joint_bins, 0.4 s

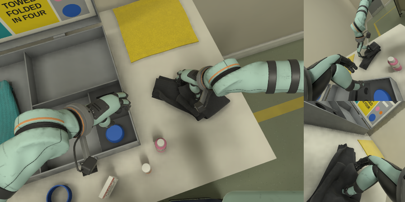R joints 119 41 -91 98 92 -63 71, 570 48 21, -6 -5 -100, 80 60 -8, 58, tips 13 4 105, 18 75 105, 3 75 105. L joints 99 115 -59 134 129 -55 19, 454 241 163, 11 -10 -99, -73 67 -15, 35, tips 12 -15 104, 18 -63 106, 3 -63 105. Torso joints 96. Base. Camera 283 148 666, 37 2 -93, -6 -100 -5

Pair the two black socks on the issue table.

129 129 128 129 131 126 128 175 128 130 128 128 126 128 128 127 128 128 128 128 128 128 128 128 111 128 128 128 128 128 128 128 128 128 128 128 128 128
